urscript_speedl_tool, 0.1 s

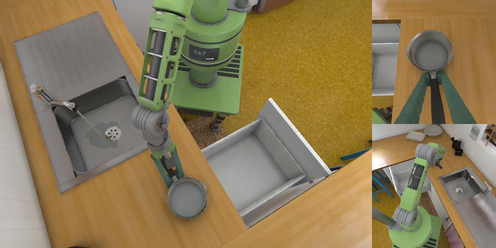R -51 837 147, 15 94 -32, -82 -6 -57, 20. Camera 1788, -1 92 40, 100 1 0

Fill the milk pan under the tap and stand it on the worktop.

speedl(in_tool([-0.097, 0.019, -0.095, -0.05, 0.03, 0.15]), a=5)
rq_move(253)
